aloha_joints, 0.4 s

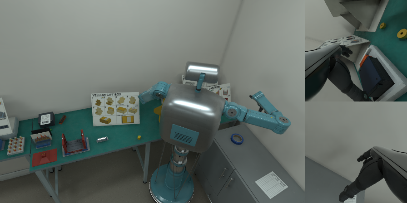R joints -24 87 20 123 45 -99 89, 339 -529 338, -12 -13 -98, 47 -88 6, 69, tips 15 -11 123, 15 104 124, 6 44 74. L joints 22 36 -26 68 87 -36 -89, 532 305 89, 46 3 -89, -45 87 -20, 96, tips 15 30 113, 21 -123 113, 4 -123 114. Torso joints 506. Base. Camera -1062 -57 1472, 70 23 -68, 37 -93 6
[0.378, 0.632, -0.460, 1.186, 1.519, -0.636, -1.557, 1.00, 0.015, 0.030, 0.113, 0.021, -0.123, 0.113, 0.004, -0.123, 0.114, -0.413, 1.512, 0.356, 2.155, 0.777, -1.725, 1.552, 0.72, 0.015, -0.011, 0.123, 0.015, 0.104, 0.124, 0.006, 0.044, 0.074, 0.506, 0.000, 0.000, 0.000]

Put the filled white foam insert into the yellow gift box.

[0.384, 0.612, -0.455, 1.145, 1.535, -0.636, -1.601, 1.00, 0.015, 0.030, 0.113, 0.021, -0.123, 0.113, 0.004, -0.123, 0.114, -0.414, 1.513, 0.355, 2.154, 0.778, -1.724, 1.553, 0.72, 0.015, -0.010, 0.124, 0.016, 0.103, 0.125, 0.006, 0.044, 0.074, 0.506, 0.000, 0.000, 0.000]
